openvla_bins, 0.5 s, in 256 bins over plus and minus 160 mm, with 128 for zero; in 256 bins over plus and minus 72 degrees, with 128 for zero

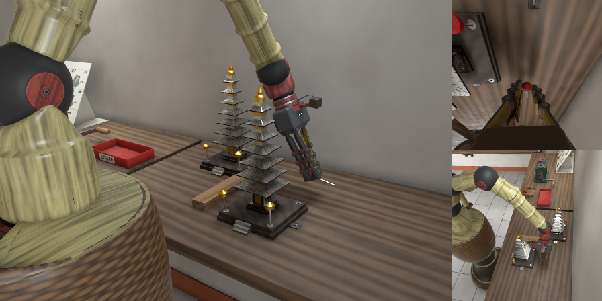R 226 52 1078, 39 92 9, 58 -32 75, 20. Base. Camera 514, -5 -93 -35

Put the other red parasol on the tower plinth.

117 110 93 155 99 165 0 128 128 128
